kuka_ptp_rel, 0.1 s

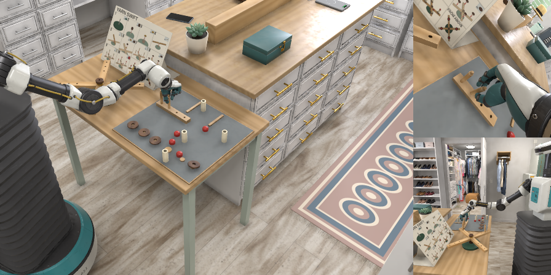R joints 38 28 56 37 -62 -24, 594 -467 881, 0 0 -100, 99 10 0, 16, tips 15 30 125, 24 60 126, 7 62 126, -10 40 66, -22 39 60. Torso joints 407. Base. Camera -706 -1302 2088, 65 32 -69, 46 -89 2

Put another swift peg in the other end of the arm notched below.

PTP_REL {A1 0.26, A2 -0.20, A3 -1.07, A4 0.05, A5 0.69, A6 -0.56}
GRIP(6.4)
SET_thumb({thumb_x 0.1, thumb_y 2.4, thumb_z 0.0})
SET_index({index_x 0.1, index_y -2.9, index_z -0.4})
SET_middle({middle_x 0.0, middle_y -1.9, middle_z -0.4})
